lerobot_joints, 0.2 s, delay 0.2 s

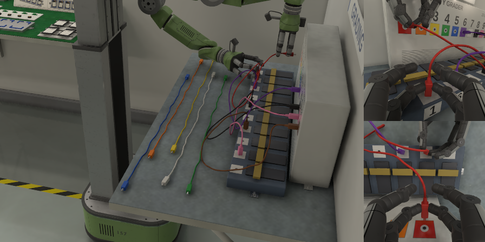R joints -27 32 35 31 44 -124 -22, 577 54 168, -4 0 -100, -3 100 0, 23, tips 19 -19 147, 18 20 147, -18 11 145, -18 -10 145. L joints -1 -20 10 69 145 -47 -37, 490 70 73, 87 -50 -1, -50 -87 3, 23, tips 18 20 147, 18 -19 147, -18 -4 145, -18 20 146. Torso joints 828. Base. Camera 535 -1454 816, -18 81 -55, 97 23 2
{"right_j1.pos": -26.6, "right_j2.pos": 31.6, "right_j3.pos": 34.7, "right_j4.pos": 31.1, "right_j5.pos": 43.8, "right_j6.pos": -123.6, "right_j7.pos": -22.0, "right_grip.pos": 18, "right_thumb_x.pos": 18.8, "right_thumb_y.pos": -19.2, "right_thumb_z.pos": 146.9, "right_index_x.pos": 18.4, "right_index_y.pos": 19.5, "right_index_z.pos": 146.6, "right_middle_x.pos": -18.4, "right_middle_y.pos": 11.2, "right_middle_z.pos": 145.4, "right_ring_x.pos": -18.4, "right_ring_y.pos": -10.3, "right_ring_z.pos": 145.1, "left_j1.pos": -1.1, "left_j2.pos": -20.2, "left_j3.pos": 9.9, "left_j4.pos": 69.5, "left_j5.pos": 144.9, "left_j6.pos": -47.3, "left_j7.pos": -36.9, "left_grip.pos": 18, "left_thumb_x.pos": 17.9, "left_thumb_y.pos": 19.7, "left_thumb_z.pos": 146.9, "left_index_x.pos": 18.4, "left_index_y.pos": -19.2, "left_index_z.pos": 146.6, "left_middle_x.pos": -18.4, "left_middle_y.pos": -3.7, "left_middle_z.pos": 145.5, "left_ring_x.pos": -18.4, "left_ring_y.pos": 19.8, "left_ring_z.pos": 146.0, "t1.pos": 828.4, "forward.pos": 0.0, "left.pos": 0.0, "turn_left.pos": 0.0}

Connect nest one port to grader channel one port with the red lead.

{"right_j1.pos": -25.5, "right_j2.pos": 38.5, "right_j3.pos": 28.3, "right_j4.pos": 28.1, "right_j5.pos": 41.6, "right_j6.pos": -119.3, "right_j7.pos": -25.5, "right_grip.pos": 18, "right_thumb_x.pos": 18.8, "right_thumb_y.pos": -19.3, "right_thumb_z.pos": 146.8, "right_index_x.pos": 18.4, "right_index_y.pos": 19.4, "right_index_z.pos": 146.1, "right_middle_x.pos": -18.4, "right_middle_y.pos": -38.7, "right_middle_z.pos": 101.1, "right_ring_x.pos": -18.4, "right_ring_y.pos": 39.0, "right_ring_z.pos": 100.4, "left_j1.pos": -1.1, "left_j2.pos": -20.3, "left_j3.pos": 9.8, "left_j4.pos": 69.5, "left_j5.pos": 145.0, "left_j6.pos": -47.3, "left_j7.pos": -36.9, "left_grip.pos": 25, "left_thumb_x.pos": 17.9, "left_thumb_y.pos": 24.6, "left_thumb_z.pos": 146.9, "left_index_x.pos": 18.4, "left_index_y.pos": -24.0, "left_index_z.pos": 146.7, "left_middle_x.pos": -18.4, "left_middle_y.pos": -5.7, "left_middle_z.pos": 144.8, "left_ring_x.pos": -18.4, "left_ring_y.pos": 22.1, "left_ring_z.pos": 146.3, "t1.pos": 828.5, "forward.pos": 0.0, "left.pos": 0.1, "turn_left.pos": 0.0}
